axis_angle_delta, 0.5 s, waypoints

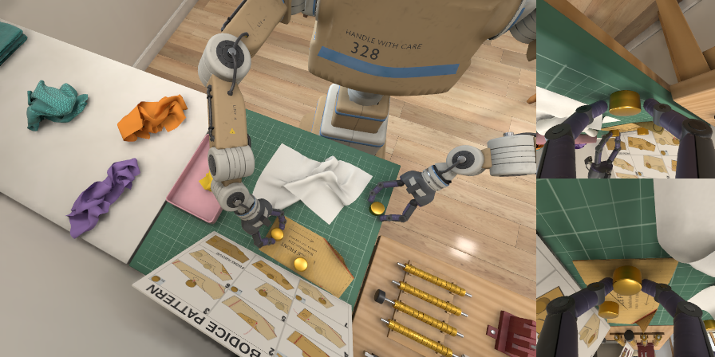R 588 -193 803, 17 44 -88, -93 36 0, 28, tips 0 -21 146, 0 24 146. L 448 73 797, 41 -53 -74, 79 61 0, 43, tips 0 30 146, 0 -30 147. Base. Camera 674 -141 1522, -32 -15 -94, -24 97 -7

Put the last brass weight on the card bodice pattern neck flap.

right position: 0.0 0.0 0.0; rotation: 0.28 0.29 0.91 0.2; gripper: 1.4; thumb: 0.0 2.1 -0.9; index: 0.0 -3.1 -1.4
left position: 0.0 0.0 0.0; rotation: -0.76 -0.13 0.64 0.1; gripper: 1.7; thumb: 0.0 -1.6 -0.4; index: 0.0 2.3 -0.6
base: 0.0 0.0 0.0
